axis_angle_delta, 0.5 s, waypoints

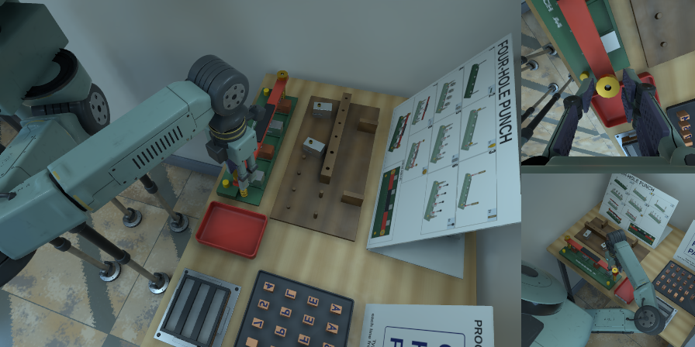R 580 -40 113, 0 0 -100, 85 -52 0, 37. Base. Camera 729 -376 687, -15 50 -85, 98 18 -7

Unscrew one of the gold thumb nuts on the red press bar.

position: 0.0 0.0 0.0; rotation: 0.00 0.00 -1.00 65.0
base: 0.1 0.0 0.0
